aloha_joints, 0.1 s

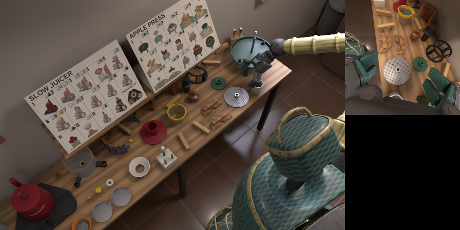R joints 148 62 13 116 -36 -36 -66, 650 -340 950, 19 58 -79, 95 -31 0, 112. Torso joints 621. Base. Camera -47 446 2323, 45 -22 -87, -52 -85 -5
[2.579, 1.082, 0.225, 2.023, -0.634, -0.634, -1.159, 1.00, 0.621, 0.000, 0.000, 0.000]

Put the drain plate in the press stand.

[2.588, 1.082, 0.222, 2.024, -0.632, -0.639, -1.156, 1.00, 0.596, 0.000, 0.000, 0.000]
